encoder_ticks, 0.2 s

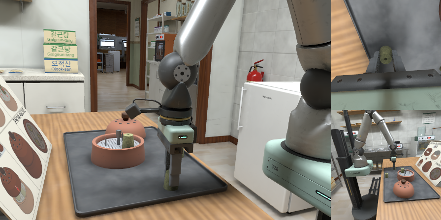R joints 0 23 -6 131 5 25 -3, 412 -36 31, 0 0 -100, -12 -99 0, 28. Torso joints 458. Camera 631 460 298, -36 -91 -22, -93 36 5
2050,2312,1980,3543,2108,2338,2011,28,458

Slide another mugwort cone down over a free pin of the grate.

2047,2293,1976,3539,2104,2361,2014,25,458
